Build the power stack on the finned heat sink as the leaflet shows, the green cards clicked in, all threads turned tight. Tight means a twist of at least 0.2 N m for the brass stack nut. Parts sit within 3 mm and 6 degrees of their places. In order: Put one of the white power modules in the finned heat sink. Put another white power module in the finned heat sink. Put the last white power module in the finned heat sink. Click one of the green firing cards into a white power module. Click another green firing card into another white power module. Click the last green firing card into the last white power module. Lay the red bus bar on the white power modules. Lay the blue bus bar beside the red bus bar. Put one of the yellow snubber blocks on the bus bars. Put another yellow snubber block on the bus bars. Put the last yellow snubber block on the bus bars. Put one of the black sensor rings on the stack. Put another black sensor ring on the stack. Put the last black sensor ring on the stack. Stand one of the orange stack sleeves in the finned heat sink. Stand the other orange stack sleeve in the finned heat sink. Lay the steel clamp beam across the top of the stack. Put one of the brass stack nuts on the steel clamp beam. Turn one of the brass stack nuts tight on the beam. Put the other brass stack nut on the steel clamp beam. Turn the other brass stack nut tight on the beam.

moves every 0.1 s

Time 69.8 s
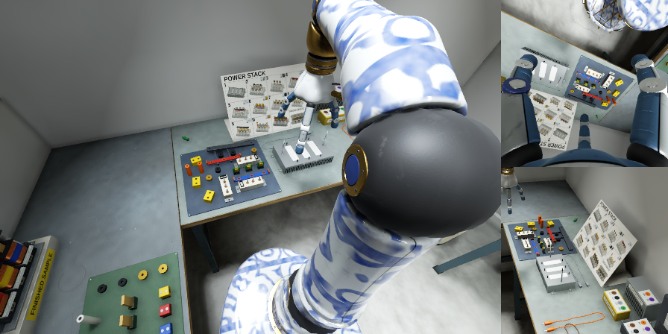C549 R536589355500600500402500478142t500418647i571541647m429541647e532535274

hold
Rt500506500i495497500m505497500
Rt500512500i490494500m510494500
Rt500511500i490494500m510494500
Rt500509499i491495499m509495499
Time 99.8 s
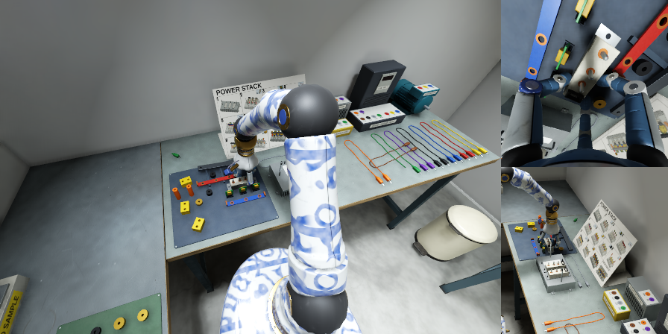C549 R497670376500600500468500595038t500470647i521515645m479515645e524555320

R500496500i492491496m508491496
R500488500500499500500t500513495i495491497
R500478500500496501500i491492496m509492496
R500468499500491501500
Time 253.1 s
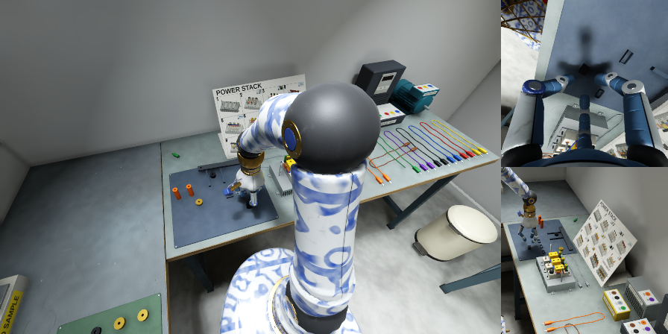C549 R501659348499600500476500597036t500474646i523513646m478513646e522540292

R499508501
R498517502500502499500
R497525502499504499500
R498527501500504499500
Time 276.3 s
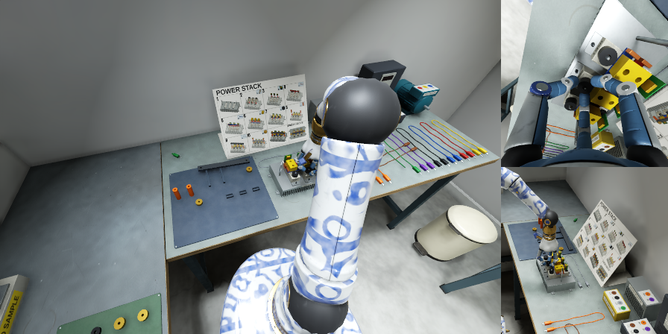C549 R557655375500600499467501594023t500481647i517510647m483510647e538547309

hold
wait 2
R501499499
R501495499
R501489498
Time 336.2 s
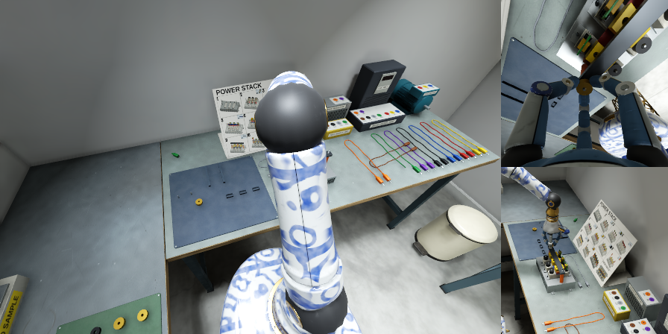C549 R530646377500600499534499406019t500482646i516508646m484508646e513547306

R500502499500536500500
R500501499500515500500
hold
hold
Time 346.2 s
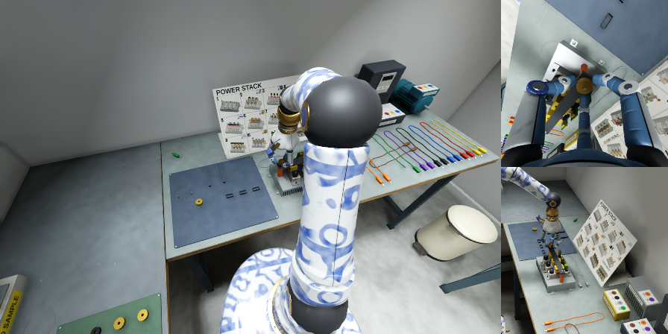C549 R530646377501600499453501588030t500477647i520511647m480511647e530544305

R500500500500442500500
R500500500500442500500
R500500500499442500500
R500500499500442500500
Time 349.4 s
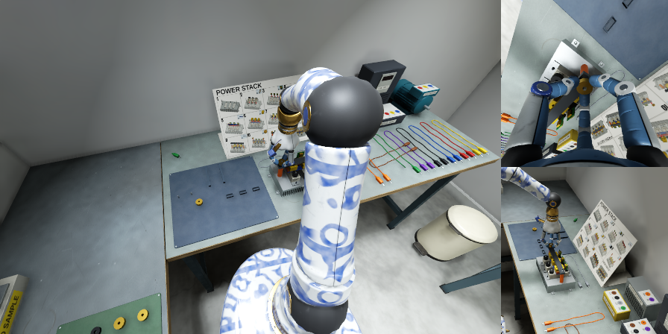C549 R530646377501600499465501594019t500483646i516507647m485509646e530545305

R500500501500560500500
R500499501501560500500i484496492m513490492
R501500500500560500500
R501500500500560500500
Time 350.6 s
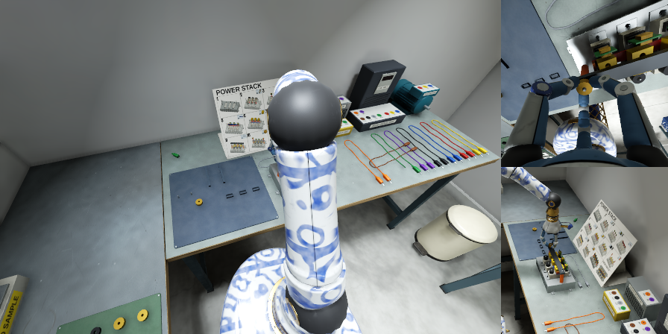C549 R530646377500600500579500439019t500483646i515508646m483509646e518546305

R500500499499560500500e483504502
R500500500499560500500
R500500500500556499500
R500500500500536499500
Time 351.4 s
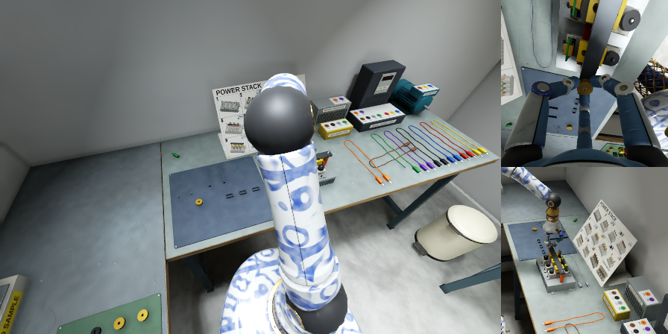C549 R530646377501600500505500400019t500483646i515508647m484509646e511548306

R500500500500494500500t500503499i496499498m504497498
R500500500500485500500t500499500i501500500m499500500
R499500500500474500500t500499500i501500500m499501500
R499500500500460500500t500498500i502500500m499501500
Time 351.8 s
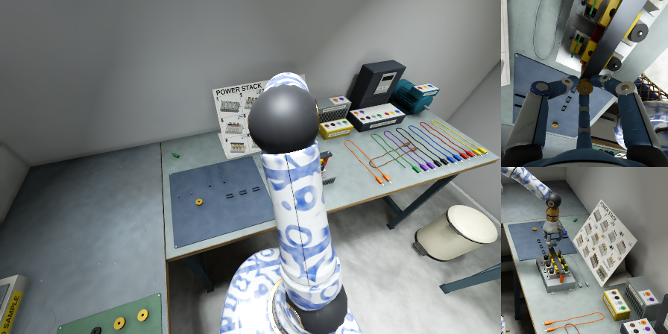C549 R530646377501600499532499405023t500481647i517510647m482510647e512548306

R500500500500449500500t500498500i502501500m498502500
R500500500500443500500t500497500i503501500m497502500
R501500500500442500500
R500499500500442501500i502501500m500501500
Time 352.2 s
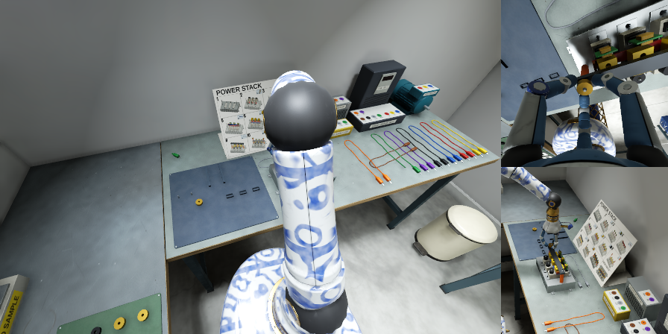C549 R530646377501600499591499458029t500478647i520511647m480511647e517546306

R500499499500442501500t500499500
R500499499500442500500
R501500500500442500500t500499500
R501500500500442500500
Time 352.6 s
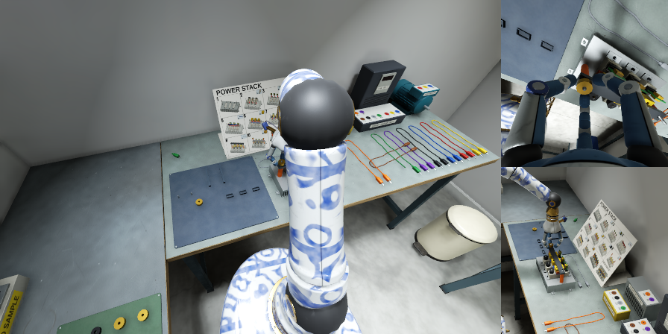C549 R530646377501600499592499539030t500477647i520511647m480512647e522545306

R500500500500443501500i500500499
R500499500500443501500m499500500
R500500500500442500500
R500500500500442500500
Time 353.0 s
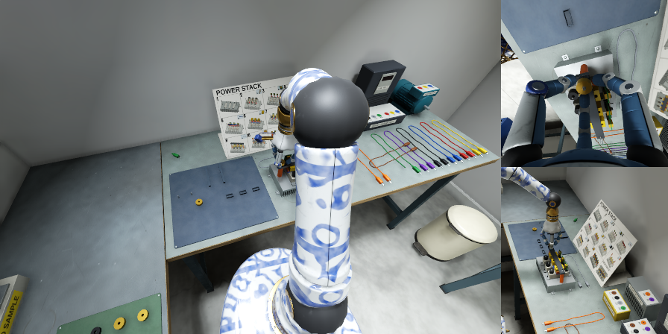C549 R530646377501600499534500594030t500477647i520511646m480512647e526545305

R500500500500442500500
R501499500500442500500
R500499500500442500500
R500500500500442500500
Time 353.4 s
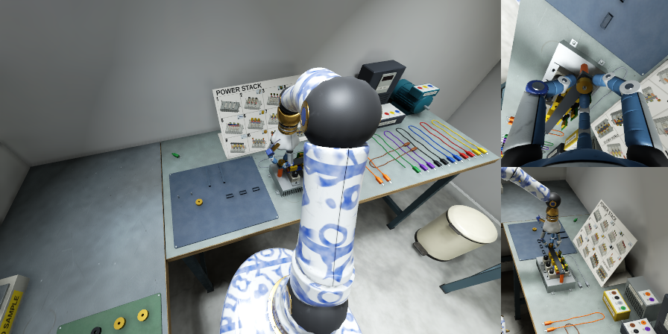C549 R530646377501600500453501588030t500477647i520511646m480512647e530545305

R500500500500442500500
R500500499499442500500
R500499499499442500500
R500500500500442500500
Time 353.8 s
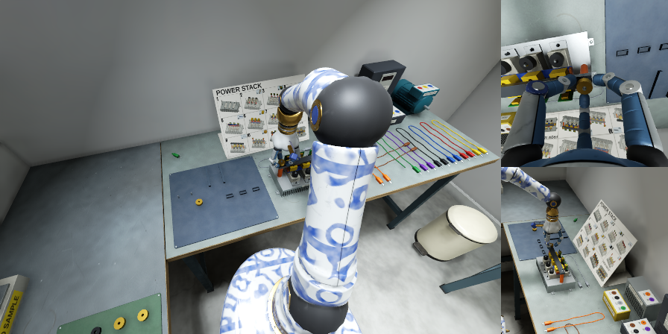C549 R530646377501600499403501525030t500477647i520511646m480512647e533545306

R500500500500442500500
R500500500500442500500
R500500500500442500500
R500500500500442500500
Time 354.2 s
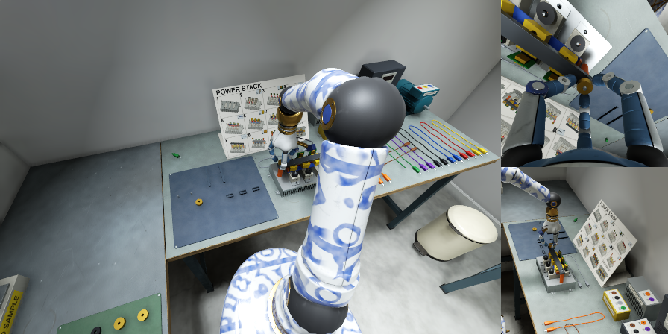C549 R530646377501600499417501445030t500477647i520511646m480512647e537545306

R500500500500442500500
R500500501499442500500
R500500501499446500500
R500499500500465501500
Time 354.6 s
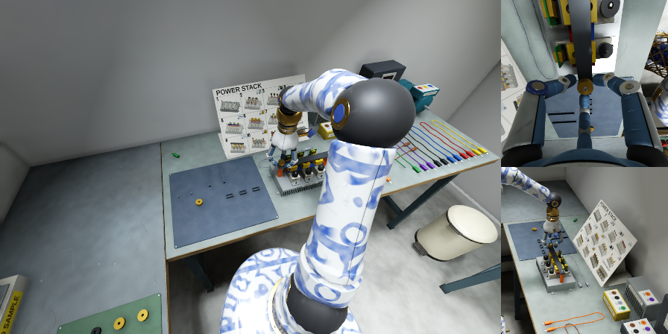C549 R530646377501600499480499402030t500477647i520511646m480512647e541546306

hold
hold
hold
R500500500500501500500t500503500i498499500m503498500
R500500499500503500500t500505500i496498500m505497500
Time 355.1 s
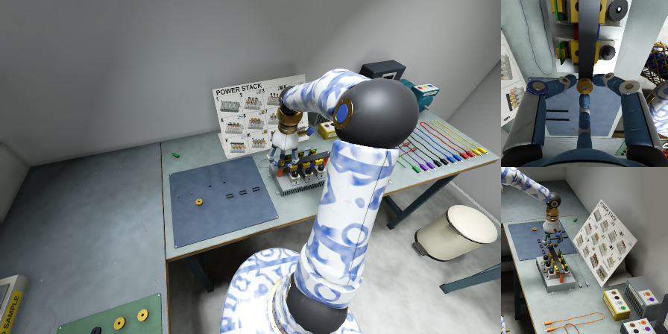C549 R530646377500600499484499401028t500478647i520511646m481511647e541545306

R500500499500509500500t500505500
R500500500500517500500t500505500i496498500m505497500
R500500500500529500500t500500499i496498500m501500499
R500500500500539500500t500502499i499500500m502498499
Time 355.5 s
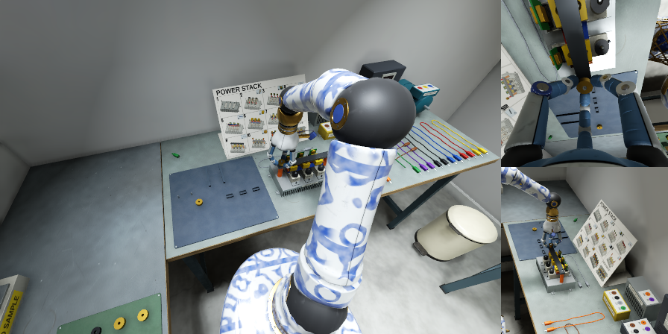C549 R530646377500600499454499411022t500481647i517509647m483511647e540545306

R500500500500549499500t500506497i494497497m507495496
R500500501500556499500t500511496i490495494m512492494
R500500500500560500500t500513495i486493493m515490492
R500500500500560500500i486493493
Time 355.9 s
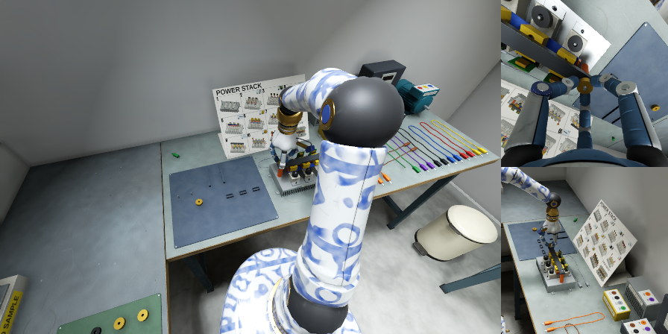C549 R530646377501600499404500471019t500483647i516509646m485510646e536545306

R500500500500560500500
R500500500500560500500
R500500500500560500500m513491493
R500500500500560500500
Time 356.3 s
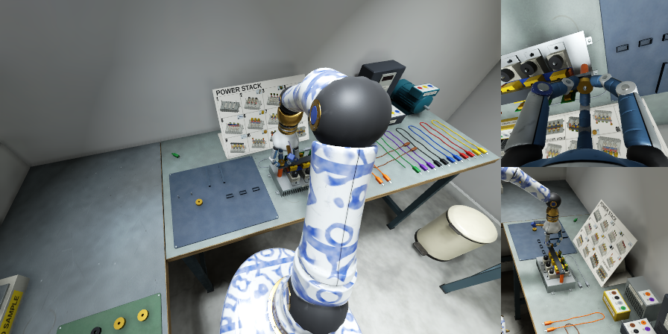C549 R530646377501600499415501553019t500483647i516508646m485509646e533545306

R499500500500560500500
R499500500500560500500
R499500501500560500500
R500500501500560500500
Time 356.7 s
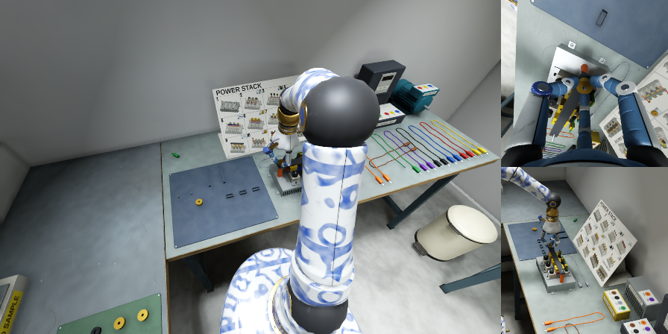C549 R530646377501600499486501599019t500482647i516508646m485509646e529545306

R499500501500560500500
R499500501500560500500
R499500501500560499500
R500501501500560499500
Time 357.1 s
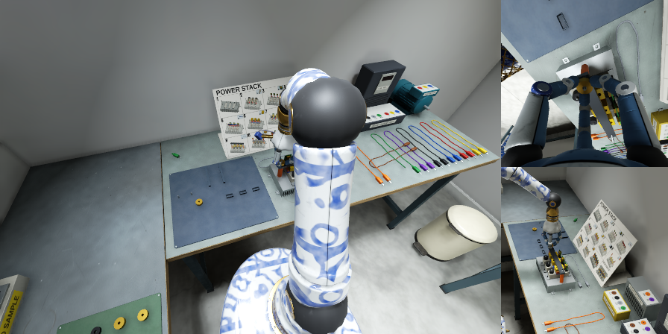C549 R530646377501600499566500575019t500482647i516508646m485509647e525545306

R500501501500560500500
R500500501501560500500
R500501501501560499500
R500501502500560499500
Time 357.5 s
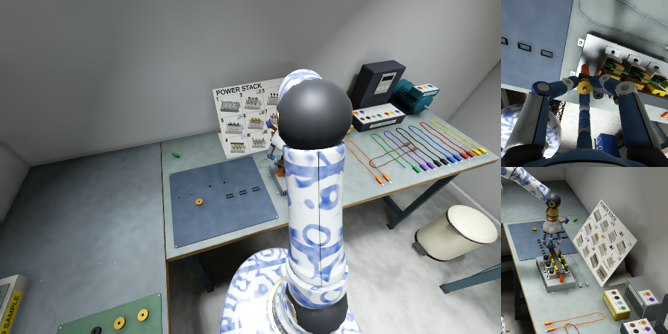C549 R530646377501600499600499499019t500483647i516509646m485509647e521545306

R500501502500561500500
R500501501500561500500
R500501501500560500500
R501501501500560499500
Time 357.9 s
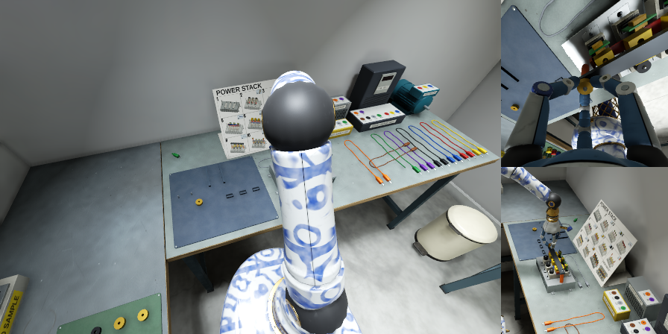C549 R530646377500600499564499423019t500483647i515509646m484510647e517546306

R501501501500560499500
R500501501500556500500
R500501501500536500500
R500501500500514500500
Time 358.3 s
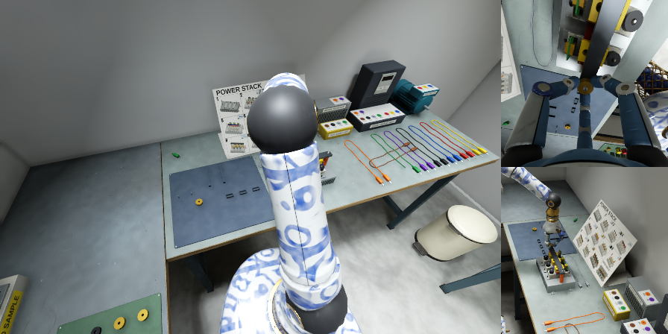C549 R530646377500600500506500400019t500483647i516509646m485510647e512548306

hold
hold
R500501500500498500500t500505498i493496497m507495497
R500501500500494500500t500501500i499500500m501500500
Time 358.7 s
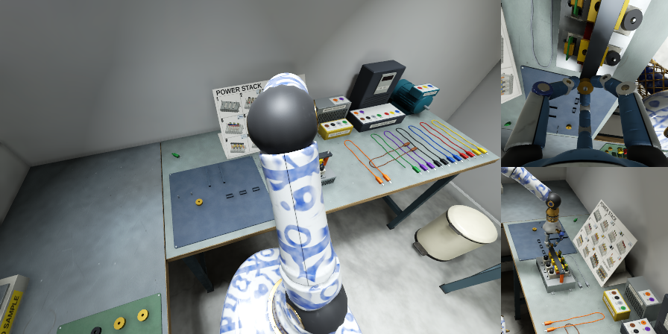C549 R530646377500600500507500400020t500483647i516510646m485510647e512548306

R501501500500485500500t500499500i501500500m499500500
R501501500500474500500t500498500i501501500m499501500
R500501500500459500500t500498500i502500500m499501500
R500500500500447500500t500497500i503501500m499502500
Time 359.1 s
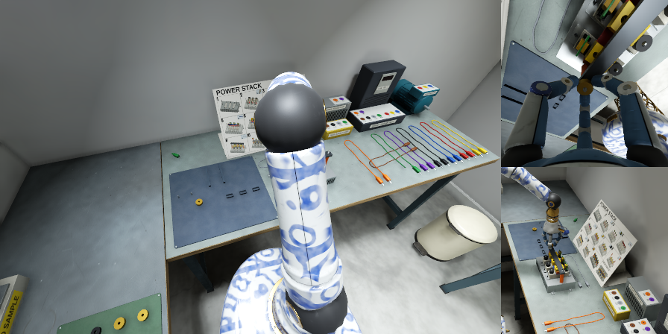C549 R530647377500600499549499413025t500481647i518511647m483511647e514547306

R500500500500440500500t500497499i504501499m497502499
R500500500500439500500t500497499i502501499
R500499500500439500500t500498500m498500500
R501499500500440500500
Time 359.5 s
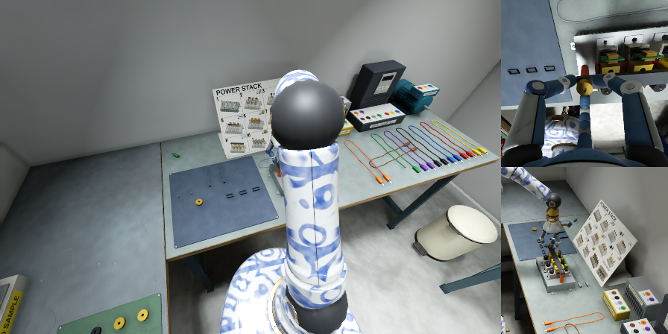C549 R530646377501600499598499482030t500477646i520512646m480512647e519546306

R501500500500440500500i500500501m500499500
R500500500500439501500
R500499500500439501500
R500499500500439500500
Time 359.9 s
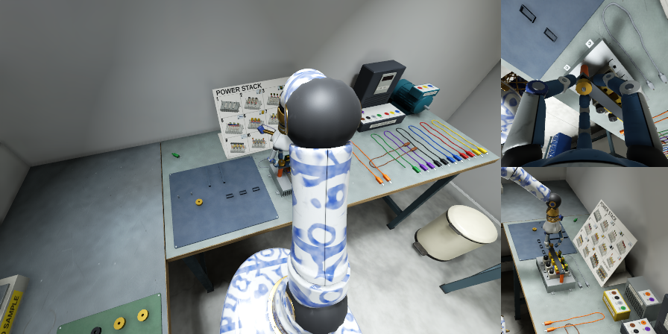C549 R530646377501600499577500564030t500477647i521512647m480512647e524545306

R500500500500439500500
R500500500500440500500
R501500500500440500500
R500500500500439500500
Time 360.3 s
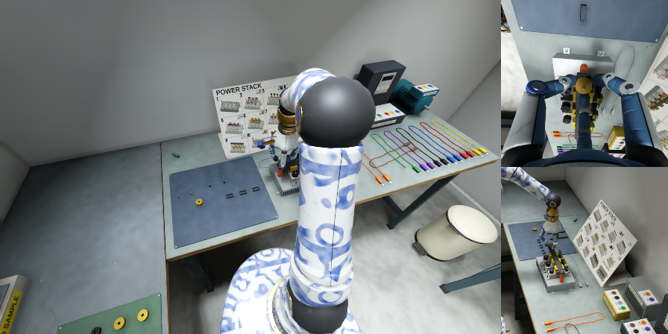C549 R530647377501600500501500600030t500477647i521512647m480512647e528545306

R500500500499439500500
R500499500499440500500
R500499500500440500500
R500500500500439501500
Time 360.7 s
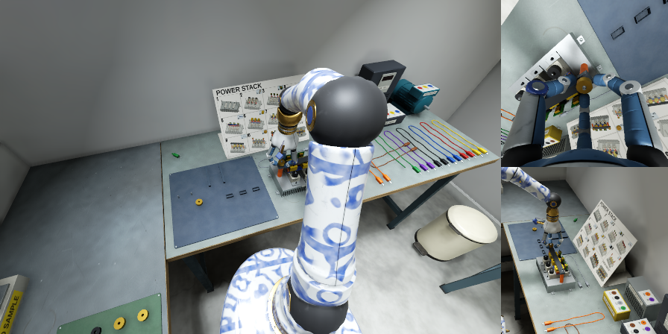C549 R530646377501600500424501565030t500477647i521512647m480512647e532545306

R500500499500439500500
R500500500500439500500
R500500500500439500500
R501500500499440500500
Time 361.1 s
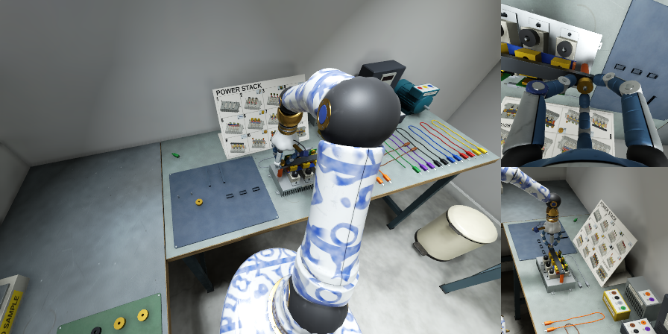C549 R530647377501600500401501484030t500477647i521512647m480512647e536545306

R500500500499440500500
R500500500500439500500
R500499500500439500500
R500499499500443500500
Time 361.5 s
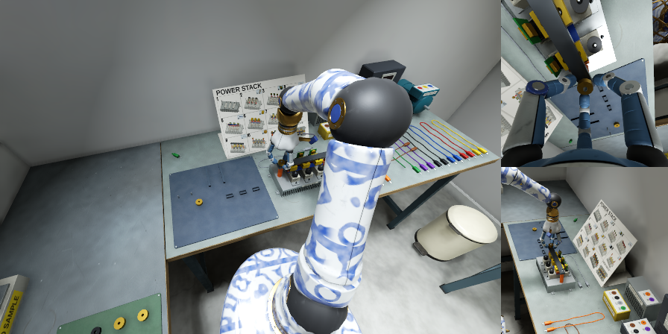C549 R530646377501600499449500414030t500477647i521512647m480512647e540545306

R500500499500464500500
R500500500500486500500
hold
hold
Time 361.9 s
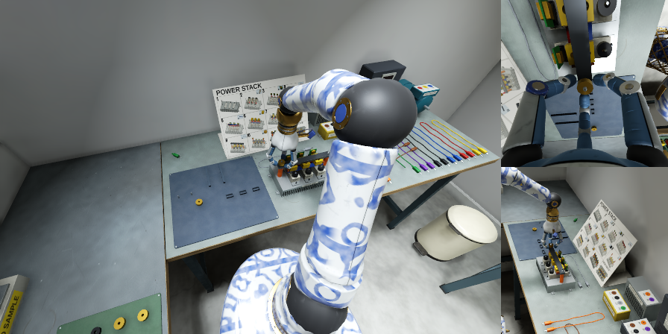C549 R530646377501600499469500405030t500477647i521512647m480512647e541546306

R500500500500501501500t500503500i497498500m503499500
R500500500500503501500t500505500i495497500m504497500
R500500500500509500500t500505500m504497500
R500499500500517499500t500505500i495497500m504497500
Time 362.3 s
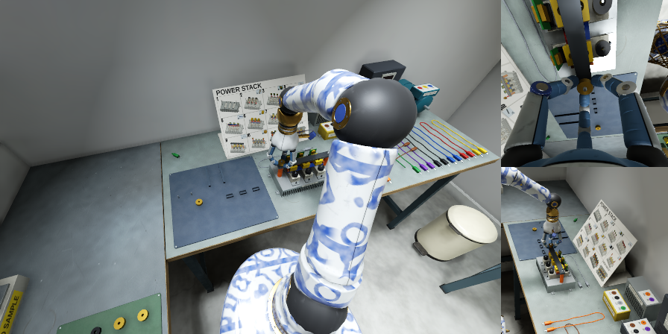C549 R530647377501600499460499408023t500482647i518510647m483510647e541546306

R500499500500529500500t500505500i499500500m501500500
R500500500500539500500t500504498i493497497m506496497
R500500500500549500500t500510495i485493492m513491493
R499500500500555500500t500515491i478489487m520487487
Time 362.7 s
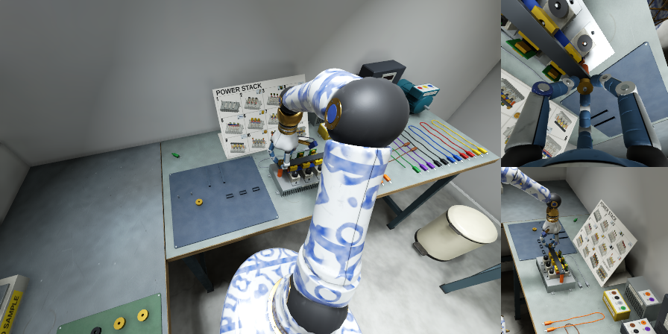C549 R530647377500600499416500446020t500483647i517509647m485510647e538545306

R500500500501558500500t500516491m520487487
R500499500500559499500t500515492i478489487m519487488
R500499500500559500500
R499499500500559500500m518486488
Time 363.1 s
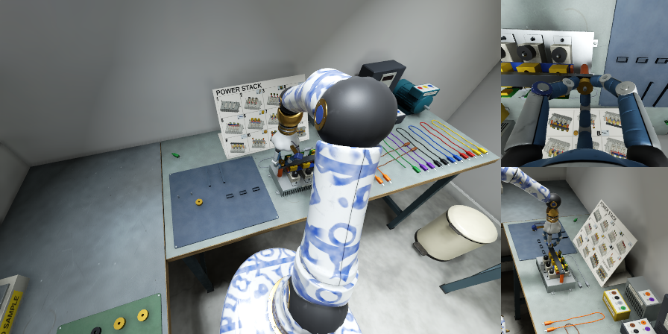C549 R530647377500600499404501527019t500483646i516509647m486510646e535545306

R500499500500559500500
R500499501500560500500
R500499500500560500500
R500499500500559500500
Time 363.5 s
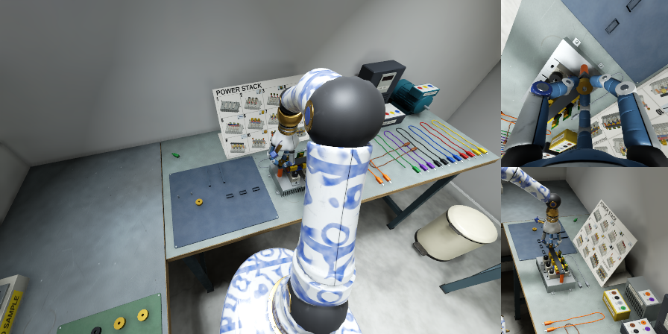C549 R530647377500600499448501586019t500483646i516508646m485509646e531545306

R500499500500559500500
R500499500500559499500
R500499500500559499500
R500499500500559500500i479490488m517487489
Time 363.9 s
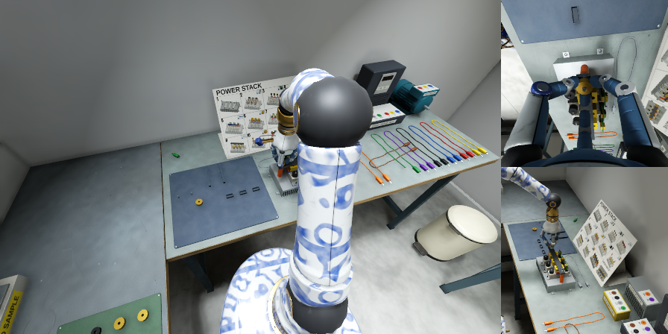C549 R530647377501600499540500592019t500483646i516508646m485509646e527545306

R500499500500559500500
R500499500500557500500
R500499501500547500500i479491488m516485489
R500499501500535500500
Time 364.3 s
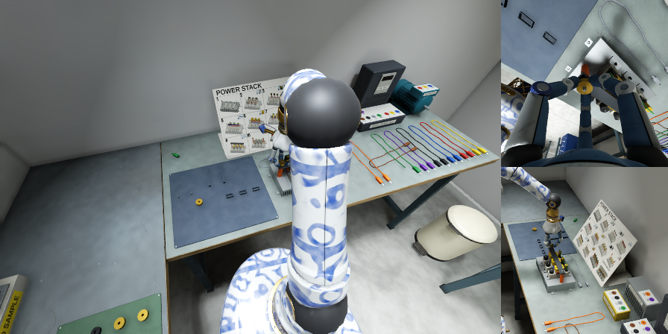C549 R530647377500600499591500542019t500483646i517507646m486511646e524545306

R500499501500519499500
Ri478493488m515483489
R500499501501501500500
Ri477494488m515482489
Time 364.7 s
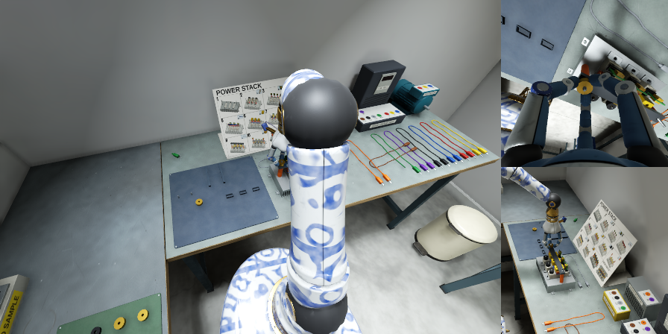C549 R530647377501600499595500532019t500483646i517506646m486511646e523545306

hold
hold
R500499501500513500500i477495488m514482488
R499499501500525500500
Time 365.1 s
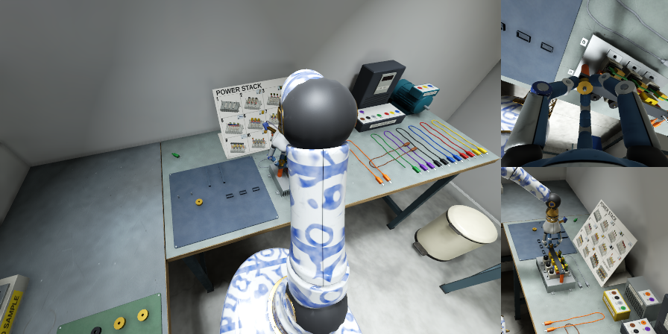C549 R530647377501600499598500520019t500483646i517507646m486510646e523545306

R500499501500531500500
R500499501500530500500
R501499501500520500500i475496488m516486490
R501499501
